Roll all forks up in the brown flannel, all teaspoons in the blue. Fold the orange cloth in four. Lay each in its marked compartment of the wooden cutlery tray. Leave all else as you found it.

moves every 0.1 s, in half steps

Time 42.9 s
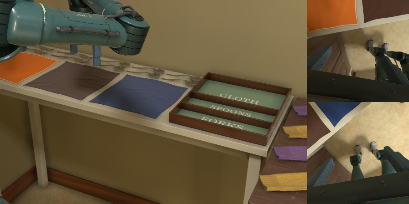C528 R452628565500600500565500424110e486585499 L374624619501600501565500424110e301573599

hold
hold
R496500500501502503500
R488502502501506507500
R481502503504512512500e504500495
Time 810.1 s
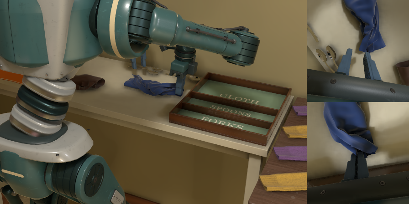C528 R524676606490599505544500590002e558607535 L489664635509599495410506456026e411600621

hold
hold
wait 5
L498500499498496499500
L496500498497494497500
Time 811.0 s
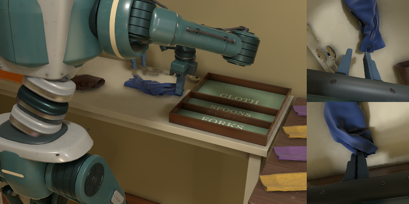C528 R524675606490599505544500590002e558607535 L489664635510599494411506455026e411600621

L492502499493490495500
L490502498490488492500
L486502497489484491500
L482504497485480489500
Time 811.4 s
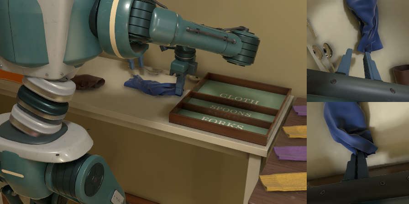C528 R524675606490599505544500590002e558607535 L487665635516598489416508447026e406602622

L482504497484478487500
L482504497483476484500
L478504495482476486500
L477506497482474486500e447516502
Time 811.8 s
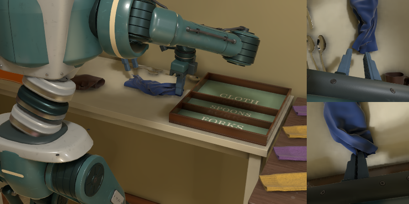C528 R524675606490599505544500590002e558607535 L483665634529594481427508432026e395607623

L480506496482474486500
L480506496482476486500
L482504497483478484500
L482504497484480487500
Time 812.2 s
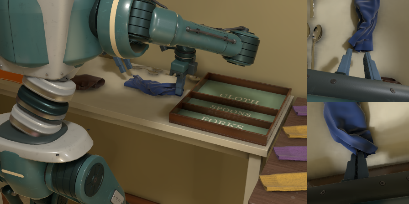C528 R524676606490599505544500590002e558607535 L479667633541588476441506420026e384611622

L484502496487482490500
L488502497490486492500
L492502499492490493500
L494502500495494496500
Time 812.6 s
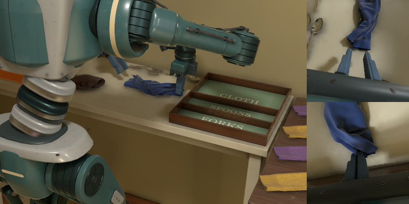C528 R524675606490599505544500590002e558607535 L475667633552581474452502412026e377614621

hold
hold
hold
hold
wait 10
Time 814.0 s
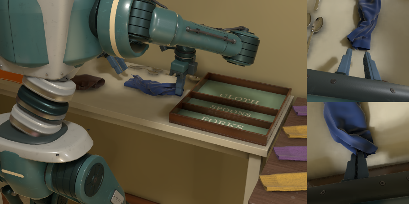C528 R524675606490599505544500590002e558607535 L475667633553581474453502412026e376614620

hold
hold
hold
hold
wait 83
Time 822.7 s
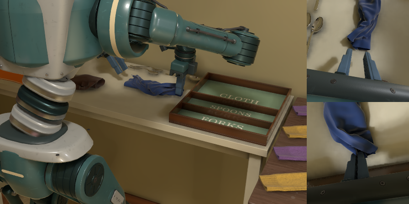C528 R524675606490599505544500590002e558607535 L475667633553581474453502412026e376614620

hold
hold
hold
hold
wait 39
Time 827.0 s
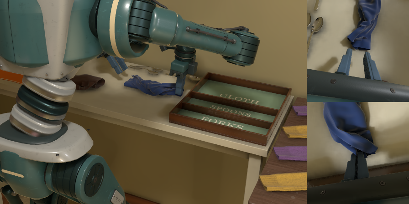C528 R524675606490599505544500590002e558607535 L475667633553581474453502412026e376614620

L508502501502504501500
L516504504506510500497
L523508507513516501500
L529510510517520501500
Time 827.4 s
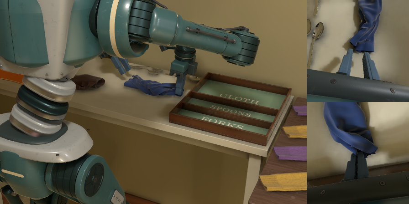C528 R524675606490599505544500590002e558607535 L479668634550583474445507417023e381614621

L531510508519522501500
L529512508516520502500
L522512505512514503500
L515512500507510503500
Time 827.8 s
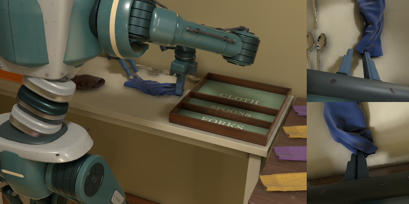C528 R524676606490599505544500590002e558607535 L484671635545586477434514426023e389613621

L512516498506506502500
L509520495506504502500
L506520496
L506518496502500501500
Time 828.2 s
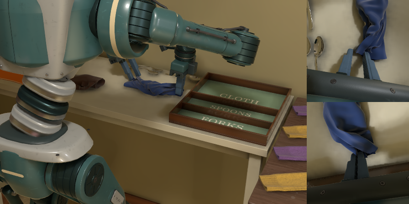C528 R524675606490599505544500590002e558607535 L486675634543588478432516428023e393614620

L505514498501502503500
L503510499
L500512500502500501500
L500510500
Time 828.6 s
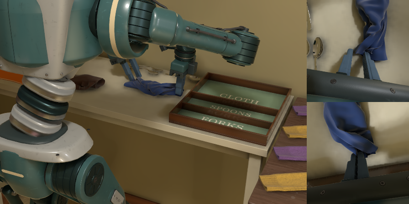C528 R524675606490599505544500590002e558607535 L487675634542588479431515429023e394614620

hold
hold
hold
hold
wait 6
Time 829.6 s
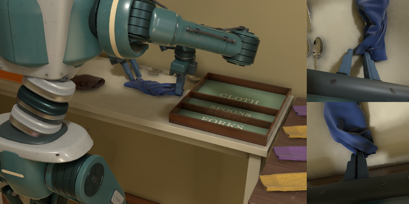C528 R524675606490599505544500590002e558607535 L487675634542588479431515429023e394614620

hold
hold
hold
hold
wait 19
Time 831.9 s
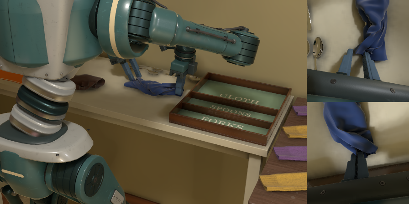C528 R524675606490599505544500590002e558607535 L487675634542588479431515429023e394614620

hold
hold
hold
hold
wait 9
